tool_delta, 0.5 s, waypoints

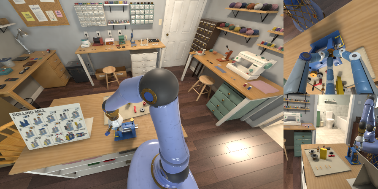R -162 636 294, 0 100 0, -68 0 73, 12, tips 0 -14 143, 14 8 144, -11 4 143. Base. Camera 785, 0 72 70, 100 0 0

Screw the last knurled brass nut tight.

R503499505500500634488t500513493i478488486m520491487 B500500500
